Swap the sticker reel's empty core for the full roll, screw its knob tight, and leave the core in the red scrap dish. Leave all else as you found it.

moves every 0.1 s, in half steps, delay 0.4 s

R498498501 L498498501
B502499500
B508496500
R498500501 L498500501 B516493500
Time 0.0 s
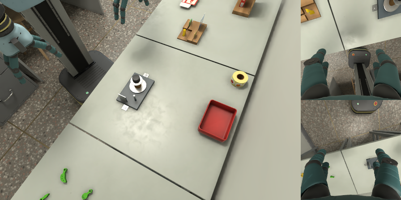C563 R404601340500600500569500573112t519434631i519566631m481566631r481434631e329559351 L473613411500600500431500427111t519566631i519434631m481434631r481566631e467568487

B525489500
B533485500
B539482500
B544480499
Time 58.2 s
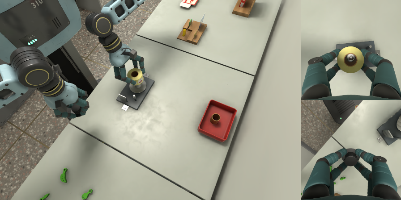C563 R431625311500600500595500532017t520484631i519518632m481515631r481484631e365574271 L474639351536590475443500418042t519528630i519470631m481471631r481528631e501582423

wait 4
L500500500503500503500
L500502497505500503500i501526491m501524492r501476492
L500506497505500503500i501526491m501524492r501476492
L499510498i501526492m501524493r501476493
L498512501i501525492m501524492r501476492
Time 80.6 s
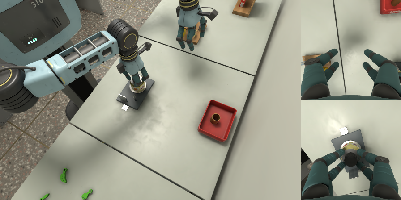C563 R475642350502600501569499427028t519478631i519522631m481522631r481478631e411581305 L530625379519597488444500417060t518538630i519462631m481462631r481538631e493580457

R497502500499400498500
hold
R497500500500480500500
hold
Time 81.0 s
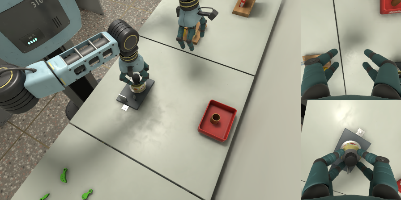C563 R475642350501600503599499513028t519478631i519522631m481522631r481478631e411582305 L530625379519597488444500417060t518538630i519462631m481462631r481538631e493580457

hold
hold
Rt500505500i500495500m500495500r500505500
R498498501500504500500
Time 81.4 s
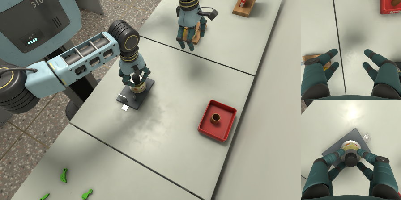C563 R475642350500600502589499545028t519478631i519522631m481522631r481478631e411582305 L530625379519597488444500417060t518538630i519462631m481462631r481538631e493580457

R498498501500514500500i500495500m500495500r500501500
R498500501500528500500t500505500i500495500m500494500
R497500500500552500500t500503500i500495500m500494500
R497500500500576500500t500504499i500495498m500494498r500508498
R497502500500604500500t500507497i500490496m500489495r500513496
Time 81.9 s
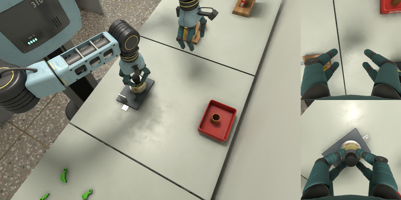C563 R475642350500600502589499545022t519481631i519520631m481520631r481480632e411582305 L530625379519597488444500417060t518538630i519462631m481462631r481538631e493580457

R497502500500626500500t500508497i500489496m500488495r500513496
R497502500500640500500t500509496i500488495m500487494r500512495
R497502500500646500500t500510496i500487494m500485494r500514495
R497502500500646500500t500511496i500485494m500484494r500515495
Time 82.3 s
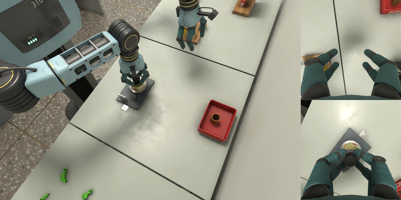C563 R475642350500600502598499522018t519482632i519516631m481518632r481480631e411582305 L530625379519597488444500417060t518538630i519462631m481462631r481538631e493580457

R497500500500648500500t500512496i500484494m500483493r500516494
R497500500500648500500t500513495i500483493m500481492r500517493
R497502500500648500500i500482492m500480492r500519493
R498502501500646500500t500514495i500480492m500479491r500520492
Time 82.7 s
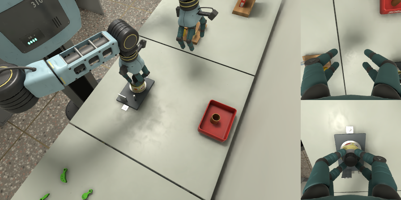C563 R475642350502600501581499441018t519482631i519516631m481518631r481483631e411581305 L530625379519597488444500417060t518538630i519462631m481462631r481538631e493580457

R498502501498646501500t500515494i500479491m500478490r500521491
R498502501498646501500t500516493i500478489m500476489r500522490
R498502501500646500500t500517493i500477489m500475488r500523489
R497502500500646500500i500475488m500474488r500524489
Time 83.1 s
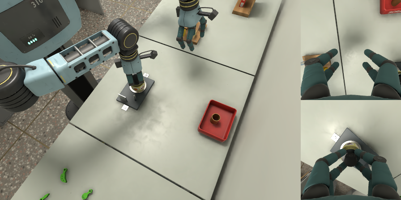C563 R475642350502600500520499402018t519482631i519516631m481518631r481483631e411581305 L530625379519597488444500417060t518538630i519462631m481462631r481538631e493580457

R497500500500646500500
R497502500500648500500
R497502500500648500500
R497502500500646500500
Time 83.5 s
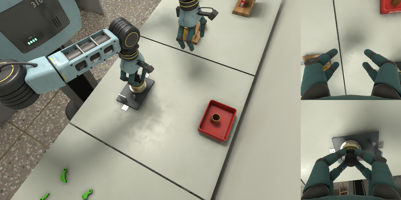C563 R475642350500600498433499426018t519482631i519516631m481518631r481483630e412580307 L530625379519597488444500417060t518538630i519462631m481462631r481538631e493580457

R497502500498646501500
R497502500498646501500
R497502500501646502500
R497502500500646500500
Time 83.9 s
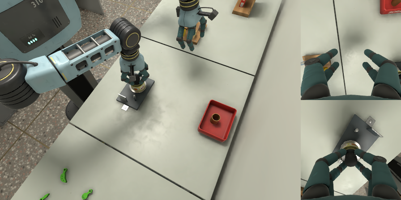C563 R475642350499600499400499500018t519482631i519516631m481518631r481483630e412580307 L530625379519597488444500417060t518538630i519462631m481462631r481538631e493580457

R497502500500646500500
R497502500501646502500
R497502500501646502500
R497502500501648502500
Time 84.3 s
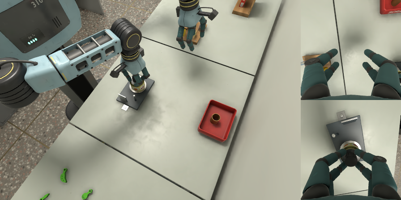C563 R475642350498600500433498574018t519482631i519516631m481518631r481483630e412579307 L530625379519597488444500417060t518538630i519462631m481462631r481538631e493580457

R497502500501640502500
R497502500500600500500
R497500500500556500500
hold
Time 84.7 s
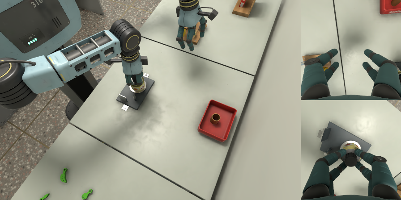C563 R475642350499600502510498600018t519482631i519516631m481518631r481483630e412578306 L530625379519597488444500417060t518538630i519462631m481462631r481538631e493580457

hold
hold
hold
R497500500501498502500t500515494i500478490m500476489r500522490
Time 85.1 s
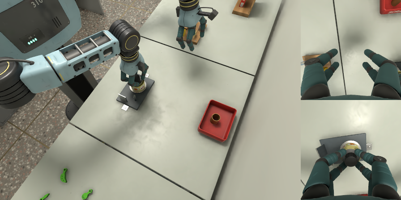C563 R475642350500600502560499580018t519482631i519516631m481518631r481483630e412577306 L530625379519597488444500417060t518538630i519462631m481462631r481538631e493580457

R497500500501496502500t500508497i500488495m500487495r500512496
R497500500500488500500t500499500i500501500m500499499r500500499
R497498500500476500500t499496500i500505500m500504500r500495501
R497498500502450499500i500506500r500494501
R497498500502420499500m500505500r500494501
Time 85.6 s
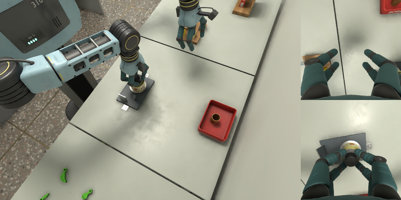C563 R475642350499600502560499580018t519482631i519516631m481518631r481483630e412577306 L530625379519597488444500417060t518538630i519462631m481462631r481538631e493580457

R497498500502392499500
R497498500500372500500i500501500m500501500
R498498501500360500500r500501500
R497500500499356498500r500501500
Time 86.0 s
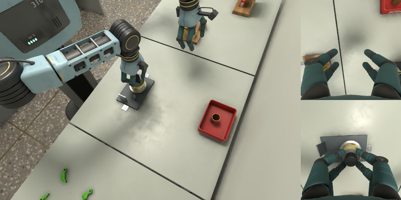C563 R475642350499600502545498589025t518479631i519520631m481520631r481479631e412577306 L530625379519597488444500417060t518538630i519462631m481462631r481538631e493580457

R497500500499354498500
R497500500499354498500
R497498500500354500500
R497498500500354500500
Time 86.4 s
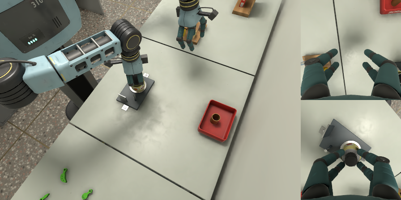C563 R475642350498600502475498597027t518478631i519522631m481522631r481477631e412579307 L530625379519597488444500417060t518538630i519462631m481462631r481538631e493580457

R496498501502354499500
R496500501502354499500
R497500500502354499500
R497498500500354497500
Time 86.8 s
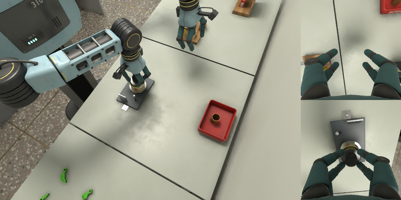C563 R475642350498600499412498547027t518478631i519522631m481522631r481478631e412579307 L530625379519597488444500417060t518538630i519462631m481462631r481538631e493580457

R497498500500352497500
R497498500499352498500
R497500500500354500500
R497500500500354500500
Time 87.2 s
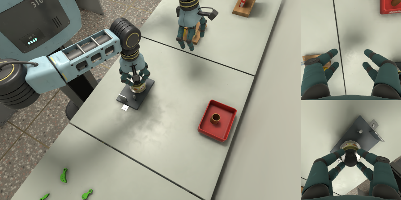C563 R475642350499600499406499466027t518478631i519522631m481522631r481478631e412580307 L530625379519597488444500417060t518538630i519462631m481462631r481538631e493580457

R497500500500354500500
R497498500502354499500
R497498500502354499500
R497498500502354499500
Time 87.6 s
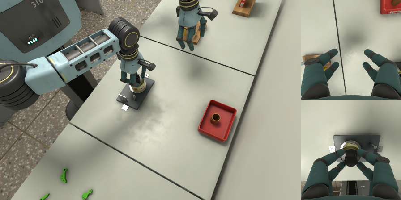C563 R475642350501600498463499407027t518478631i519522631m481522631r481478631e412580306 L530625379519597488444500417060t518538630i519462631m481462631r481538631e493580457

R497500500500354497500
R497500500499354498500
R497498500500354500500
R497498500500354500500
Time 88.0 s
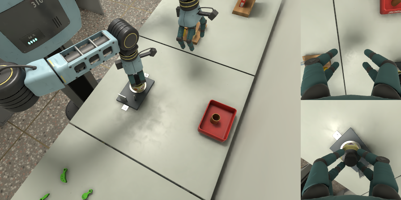C563 R475642350502600500544499410027t518478631i519522631m481522631r481478631e411581305 L530625379519597488444500417060t518538630i519462631m481462631r481538631e493580457

R497500500500354500500
R497502500502362499500
R497502500500400500500
R497500500500444500500
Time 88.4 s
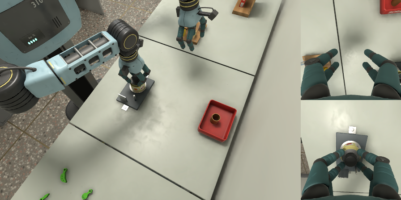C563 R475642350502600501596499472027t518478631i519522631m481522631r481478631e411582305 L530625379519597488444500417060t518538630i519462631m481462631r481538631e493580457

Rr500501500
hold
hold
hold
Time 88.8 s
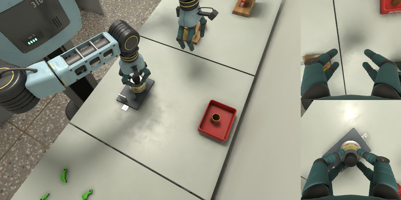C563 R475643350500600503591499541027t518478631i519522631m481522631r481478631e411582305 L530625379519597488444500417060t518538630i519462631m481462631r481538631e493580457

Rt500504500i500496500m500495500r500506500
R497500500500504500500
R497500500500514500500t500504500i500496500m500495500
R497500500500528500500t500505500i500496500m500501500r500507499
R497500500500552500500i500496500
R497500500500578500500t500503500i500499500m500498499r500504499
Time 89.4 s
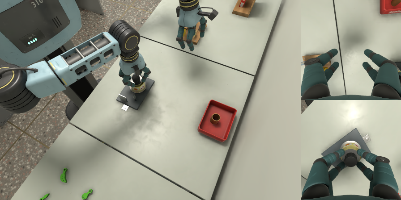C563 R475643350500600502589499546027t518478631i519522631m481522631r481478631e411582305 L530625379519597488444500417060t518538630i519462631m481462631r481538631e493580457

R498502501500606500500t500505498i500490497m500488497r500511496
R498502501500628500500t500511495i500481492m500478492r500520491
R498502501499640498500t500516492i500474487m500474488r500526487
R497502500499646498500
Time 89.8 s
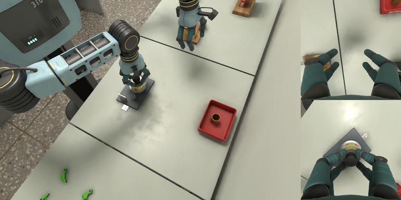C563 R475642350500600502593499537019t518483631i519518631m481520631r481481632e411582305 L530625379519597488444500417060t518538630i519462631m481462631r481538631e493580457

R497502500500648500500
R499502498502648499500
R499502498502648499500
R499502498500648500500
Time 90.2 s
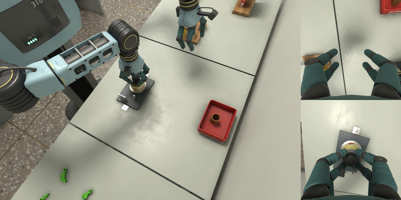C563 R475642350501600501595499469018t518484631i519518631m481517631r481483631e411582305 L530625379519597488444500417060t518538630i519462631m481462631r481538631e493580457

R499502498500648500500
R499502498500648500500
R499502498500648500500
R499502498500648500500
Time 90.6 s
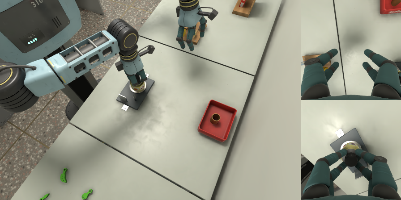C563 R475642350502600500550499413018t518484631i519518631m481517631r481483631e411581305 L530625379519597488444500417060t518538630i519462631m481462631r481538631e493580457

R497502500500648500500
R497502500500648500500
R497502500498648501500
R497502500498648501500
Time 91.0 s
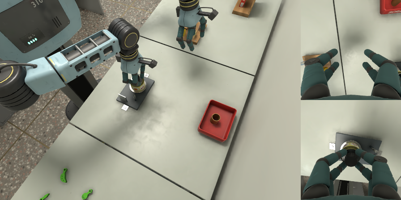C563 R475642350501600499469499405018t518484630i519518631m481517631r481483631e412580306 L530625379519597488444500417060t518538630i519462631m481462631r481538631e493580457

R497502500498648501500
R497502500500648500500
R497502500500648500500
R497502500500648500500
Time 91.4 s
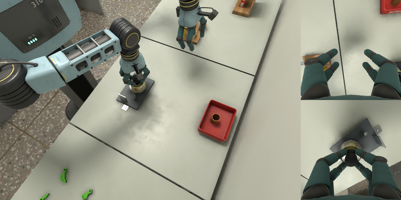C563 R475643350499600499405499469018t518484630i519518631m481517631r481483631e412580307 L530625379519597488444500417060t518538630i519462631m481462631r481538631e493580457

R497502500500646503500
R497502500500646503500
R497502500501648502500
R497502500500648500500
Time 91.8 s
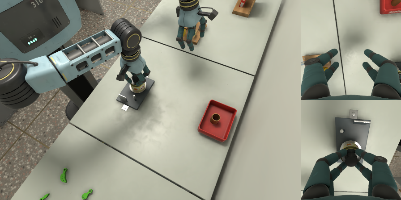C563 R475643350498600500413499550018t518484630i519518631m481517631r481483631e412580307 L530625379519597488444500417060t518538630i519462631m481462631r481538631e493580457

R497502500500648500500
R498502501501640502500
R498502501501602502500
hold
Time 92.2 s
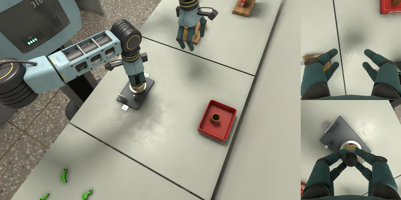C563 R475643350498600501478498598018t518484630i519518631m481517631r481483631e412579307 L530625379519597488444500417060t518538630i519462631m481462631r481538631e493580457

hold
hold
hold
hold
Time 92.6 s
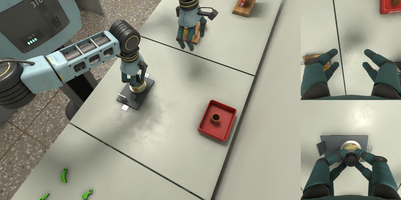C563 R475643350499600502547498588018t518484630i519518631m481517631r481483631e412578306 L530625379519597488444500417060t518538630i519462631m481462631r481538631e493580457

R497500500500500500500
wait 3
R497498500500500500500
hold
hold
